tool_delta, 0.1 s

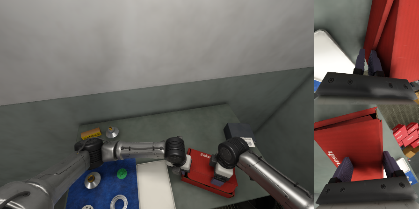R 248 655 187, -6 99 -15, -35 -16 -92, 72. L 110 698 218, 25 96 -9, 91 -27 -32, 12. Base. Camera 767, 0 76 65, 100 0 0

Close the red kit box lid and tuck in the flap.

R500500502499500500497 L501499504501500500499 B500500500
